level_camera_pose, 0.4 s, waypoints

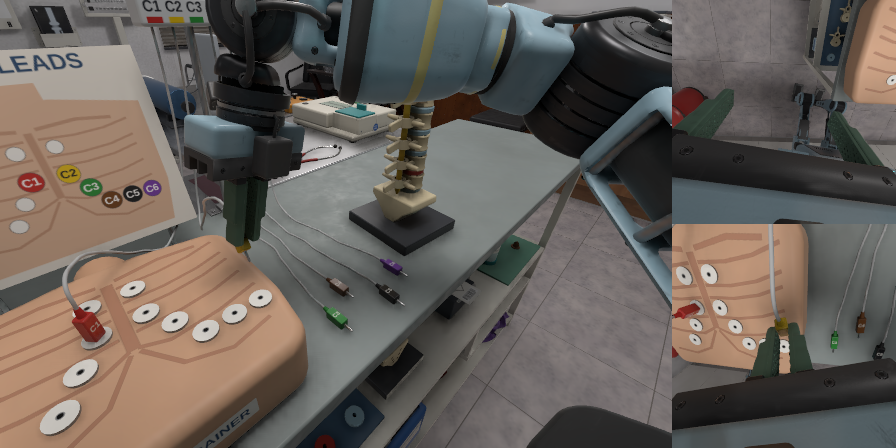R -105 201 289, -18 97 -15, 59 23 77, 12. L -420 52 -54, 0 100 0, 84 0 54, 110. Base. Head -32 33. Camera 339, 0 55 83, 100 0 0
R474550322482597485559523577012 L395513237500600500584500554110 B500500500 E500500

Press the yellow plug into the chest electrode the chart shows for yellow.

R462548312450586503531514594000
